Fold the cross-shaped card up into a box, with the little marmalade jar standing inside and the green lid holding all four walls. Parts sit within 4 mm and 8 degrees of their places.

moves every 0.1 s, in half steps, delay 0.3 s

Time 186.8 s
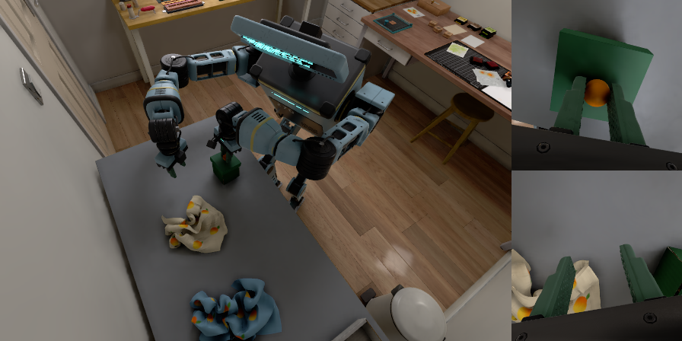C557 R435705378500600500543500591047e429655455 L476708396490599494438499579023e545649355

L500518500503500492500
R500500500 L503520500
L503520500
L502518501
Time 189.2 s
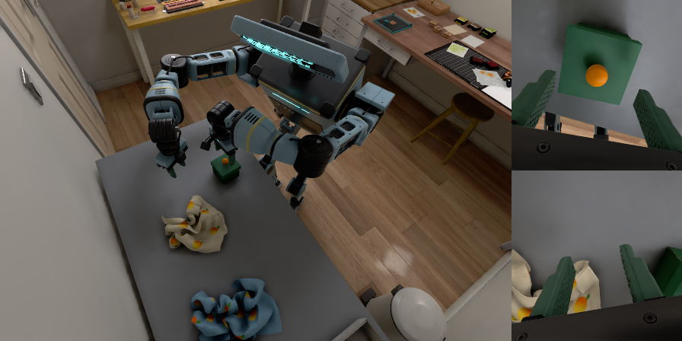C557 R435705378500600500543500591047e429655455 L476699395500600500438500579080e544646358

L500484500
hold
hold
hold
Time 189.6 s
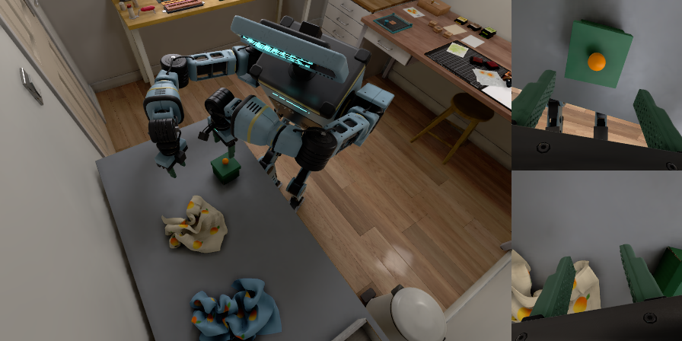C557 R435705378500600500543500591047e429655455 L476691395500600500438500579080e544642359

hold
hold
hold
hold
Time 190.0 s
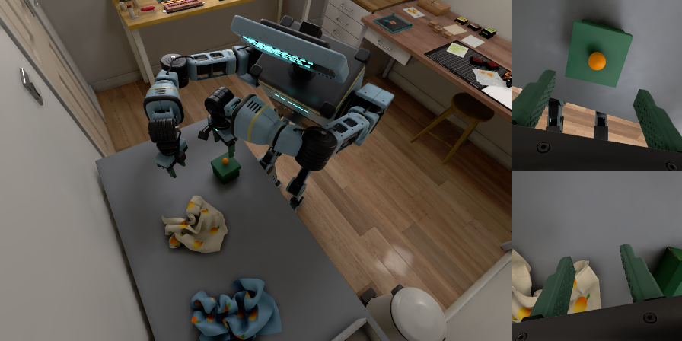C557 R435705378500600500543500591047e429655455 L476691395500600500438500579080e544642359

hold
hold
hold
hold
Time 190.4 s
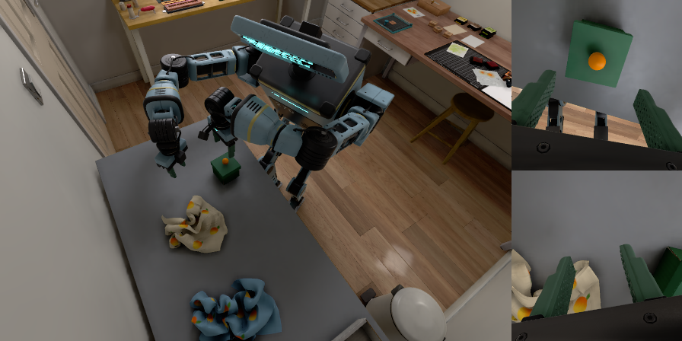C557 R435705378500600500543500591047e429655455 L476691395500600500438500579080e544642359

done
